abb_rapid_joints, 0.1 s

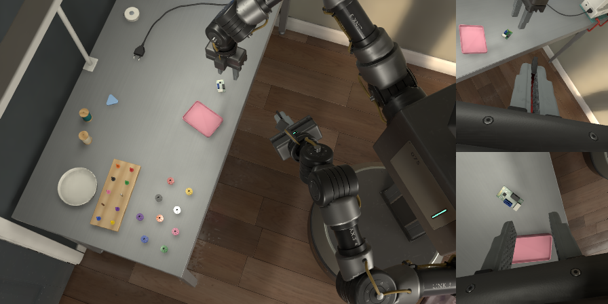R joints -17 132 -9 103 -47 37 -97, 403 -567 120, 0 10 -99, -60 79 8, 41. L joints 102 -14 -63 85 -59 2 -66, 380 -302 304, -7 -82 -57, -98 -5 19, 5. Torso joints 591. Camera 691 89 1472, -12 -30 -95, -90 44 -2
T_ROB_R: MoveAbsJ [-17.4,131.6,-9.2,103.1,-47.1,36.8,-97.2], vmax, fine, tool0;
T_ROB_R: g_MoveTo 40.8;
T_ROB_L: MoveAbsJ [102.2,-13.8,-63.4,85.3,-59.3,1.8,-65.8], vmax, fine, tool0;
T_ROB_L: g_MoveTo 4.7;
Set_torso [590.9];

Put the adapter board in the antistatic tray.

T_ROB_R: MoveAbsJ [-23.8,132.7,-12.2,100.0,-40.7,33.0,-121.4], vmax, fine, tool0;
T_ROB_L: MoveAbsJ [100.3,-15.1,-60.0,84.2,-63.1,-0.1,-46.7], vmax, fine, tool0;
T_ROB_L: g_MoveTo 0.4;
